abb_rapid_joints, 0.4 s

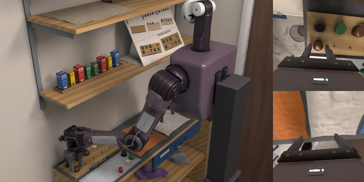R joints -7 -8 20 104 -45 -97 24, 392 -264 922, 0 0 -100, 0 -100 0, 110. L joints 19 7 15 62 -14 -81 -3, 526 354 859, 0 -1 -100, 0 -100 1, 46. Torso joints 916. Base. Camera -576 1154 1966, 58 -68 -45, -76 -65 -1
T_ROB_R: MoveAbsJ [-6.6,-7.7,20.3,103.8,-45.0,-96.9,23.7], vmax, fine, tool0;
T_ROB_R: g_MoveTo 110.0;
T_ROB_L: MoveAbsJ [18.5,7.1,15.4,61.9,-13.9,-81.4,-3.0], vmax, fine, tool0;
T_ROB_L: g_MoveTo 46.3;
Set_torso [916.2];
Set_base [0.0,0.0,0.0];

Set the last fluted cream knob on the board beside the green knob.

T_ROB_L: MoveAbsJ [18.2,7.1,15.6,62.3,-14.0,-81.5,-3.1], vmax, fine, tool0;
